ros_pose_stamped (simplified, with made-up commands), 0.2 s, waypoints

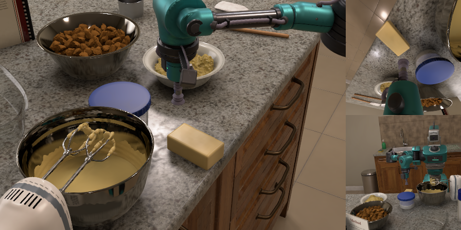R 540 -217 112, 1 -1 -100, 59 81 0, 40. Camera 177 399 603, 42 -69 -59, -86 -51 -1
pose: {position: {x: 0.5399, y: -0.2168, z: 0.1117}, orientation: {x: 0.309, y: 0.951, z: -0.002, w: 0.005}}
gripper: {position: 0.0400}

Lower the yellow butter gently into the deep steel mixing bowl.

pose: {position: {x: 0.4845, y: -0.2237, z: 0.0944}, orientation: {x: 0.294, y: 0.956, z: 0.002, w: 0.000}}
